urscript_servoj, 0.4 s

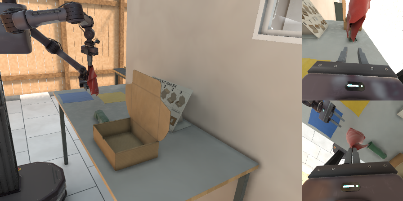R joints 103 24 -104 95 -72 14 121, 489 -35 1155, 0 15 -99, 67 -74 -11, 3. L joints 47 22 -87 27 -42 75 7, 509 110 923, 1 -98 -18, -100 0 0, 32. Torso joints 919. Base. Camera 137 -1573 1461, 46 82 -34, 88 -47 6
servoj([1.8038, 0.4158, -1.8173, 1.6642, -1.2524, 0.2360, 2.1133]) # right
rq_move(249) # right
servoj([0.8287, 0.3914, -1.5240, 0.4650, -0.7282, 1.3030, 0.1157]) # left
rq_move(180) # left
set_torso([0.919])
set_base([0.000, 0.000, 0.0000])

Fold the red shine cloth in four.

servoj([1.8403, 0.4090, -1.8482, 1.6673, -1.2316, 0.2689, 2.2845]) # right
rq_move(243) # right
servoj([0.8345, 0.3660, -1.5528, 0.4174, -0.6900, 1.3581, 0.1496]) # left
